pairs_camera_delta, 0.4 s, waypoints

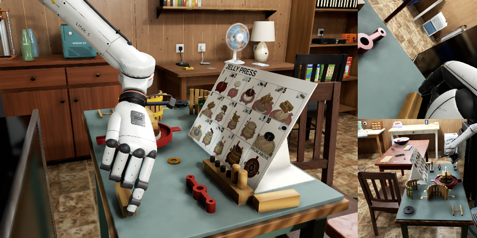R -123 160 677, -33 93 18, 36 30 -88, 83, tips 21 -5 177, 21 137 178, 9 62 106, -14 57 94, -31 56 85. Base. Camera 414, 0 -95 -31

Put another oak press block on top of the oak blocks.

position x=+1 y=+5 z=+1 rotation rx=+0.0 ry=+0.0 rz=-0.1 grip=-4 thumb thumb_x=+0 thumb_y=+4 thumb_z=+0 index index_x=+0 index_y=-5 index_z=+0 middle middle_x=+0 middle_y=+0 middle_z=+0 ring ring_x=+0 ring_y=+0 ring_z=+0 little little_x=+1 little_y=+0 little_z=-1 | base forward=+0 left=+0 turn_left=+0.0
